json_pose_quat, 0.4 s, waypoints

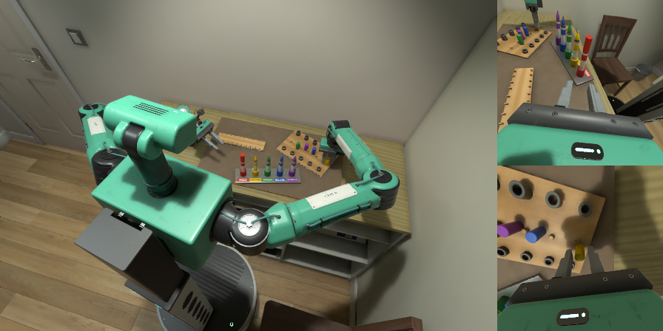R 665 -370 53, 0 0 -100, 18 -98 0, 30. L 466 102 135, -13 -89 -44, -99 15 0, 30. Base. Camera -183 -379 1044, 53 27 -80, 44 -90 -1
{"right": {"position": [0.665, -0.370, 0.053], "rotation": [0.000, -0.996, -0.090, 0.000], "gripper": 0.030}, "left": {"position": [0.466, 0.102, 0.135], "rotation": [0.402, 0.555, -0.641, 0.345], "gripper": 0.030}, "base": [0.000, 0.000, 0.000]}

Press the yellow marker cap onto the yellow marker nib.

{"right": {"position": [0.665, -0.370, 0.051], "rotation": [-0.001, -0.996, -0.092, -0.002], "gripper": 0.000}, "left": {"position": [0.466, 0.103, 0.135], "rotation": [0.404, 0.554, -0.640, 0.346]}}
